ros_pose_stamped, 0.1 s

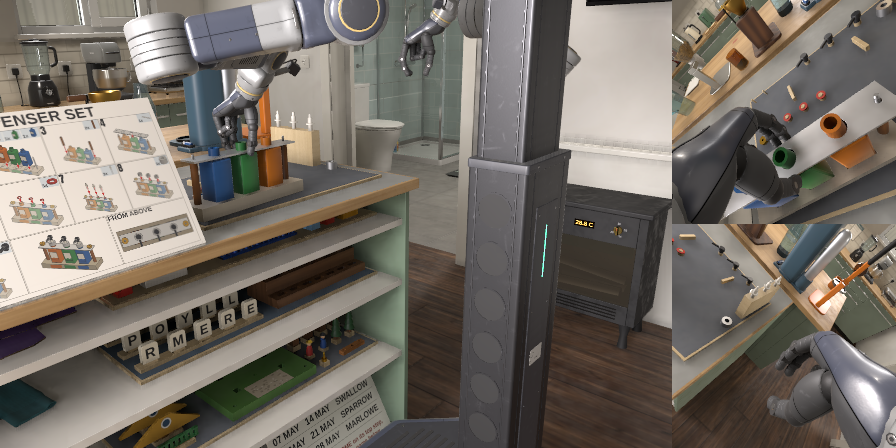R 388 -375 1146, 0 0 -100, 97 26 0, 34, tips 15 22 124, 24 72 126, 6 71 125, -10 40 66, -21 39 59. L 448 183 1016, 0 1 -100, -100 -7 0, 43, tips 15 -19 124, 24 -77 125, 6 -77 125, -10 -43 56, -22 -42 51. Base. Camera -580 916 1247, 67 -67 -32, -71 -70 -3
right_pose: {position: {x: 0.3875, y: -0.3749, z: 1.1460}, orientation: {x: -0.608, y: -0.794, z: -0.001, w: 0.001}}
right_gripper: {position: 0.0343}
right_thumb: {thumb_x: 0.0149, thumb_y: 0.0222, thumb_z: 0.1242}
right_index: {index_x: 0.0237, index_y: 0.0716, index_z: 0.1256}
right_middle: {middle_x: 0.0062, middle_y: 0.0714, middle_z: 0.1252}
right_ring: {ring_x: -0.0099, ring_y: 0.0401, ring_z: 0.0657}
right_little: {little_x: -0.0211, little_y: 0.0394, little_z: 0.0591}
left_pose: {position: {x: 0.4477, y: 0.1829, z: 1.0157}, orientation: {x: -0.732, y: 0.681, z: 0.003, w: 0.006}}
left_gripper: {position: 0.0433}
left_thumb: {thumb_x: 0.0153, thumb_y: -0.0188, thumb_z: 0.1242}
left_index: {index_x: 0.0240, index_y: -0.0772, index_z: 0.1254}
left_middle: {middle_x: 0.0061, middle_y: -0.0770, middle_z: 0.1251}
left_ring: {ring_x: -0.0102, ring_y: -0.0432, ring_z: 0.0557}
left_little: {little_x: -0.0220, little_y: -0.0422, little_z: 0.0508}
base: {forward: 0.0000, left: 0.0000, turn_left: 0.000}

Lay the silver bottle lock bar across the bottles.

right_pose: {position: {x: 0.3876, y: -0.3749, z: 1.1461}, orientation: {x: -0.608, y: -0.794, z: -0.001, w: 0.001}}
right_gripper: {position: 0.0344}
right_thumb: {thumb_x: 0.0151, thumb_y: 0.0223, thumb_z: 0.1242}
right_index: {index_x: 0.0236, index_y: 0.0716, index_z: 0.1256}
right_middle: {middle_x: 0.0062, middle_y: 0.0715, middle_z: 0.1252}
right_ring: {ring_x: -0.0100, ring_y: 0.0400, ring_z: 0.0657}
right_little: {little_x: -0.0215, little_y: 0.0393, little_z: 0.0585}
left_pose: {position: {x: 0.4477, y: 0.1829, z: 1.0148}, orientation: {x: -0.735, y: 0.678, z: 0.003, w: 0.005}}
left_gripper: {position: 0.0458}
left_thumb: {thumb_x: 0.0153, thumb_y: -0.0168, thumb_z: 0.1242}
left_index: {index_x: 0.0241, index_y: -0.0797, index_z: 0.1255}
left_middle: {middle_x: 0.0061, middle_y: -0.0795, middle_z: 0.1252}
left_ring: {ring_x: -0.0106, ring_y: -0.0427, ring_z: 0.0555}
left_little: {little_x: -0.0214, little_y: -0.0414, little_z: 0.0514}
base: {forward: -0.0002, left: -0.0001, turn_left: 0.000}
